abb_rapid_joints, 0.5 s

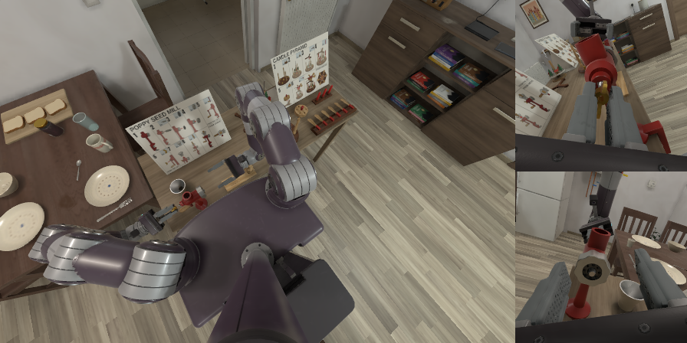R joints 12 75 25 102 -101 -85 132, 295 -15 200, -1 100 -1, 89 1 46, 70. L joints 46 87 19 74 -136 -91 145, 294 210 148, 0 -100 2, -82 -1 -57, 15. Torso joints 842. Base. Camera -11 -30 911, 30 -20 -93, -56 -83 0
T_ROB_R: MoveAbsJ [12.0,74.7,24.6,101.7,-101.5,-85.3,132.0], vmax, fine, tool0;
T_ROB_R: g_MoveTo 70.3;
T_ROB_L: MoveAbsJ [46.3,87.1,18.6,74.2,-136.5,-91.0,145.5], vmax, fine, tool0;
T_ROB_L: g_MoveTo 15.0;
Set_torso [841.6];
Set_base [0.0,0.0,0.0];

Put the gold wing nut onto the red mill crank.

T_ROB_L: MoveAbsJ [45.7,86.9,19.0,74.7,-135.9,-90.6,145.1], vmax, fine, tool0;
T_ROB_L: g_MoveTo 0.2;
Set_base [0.1,0.0,0.0];
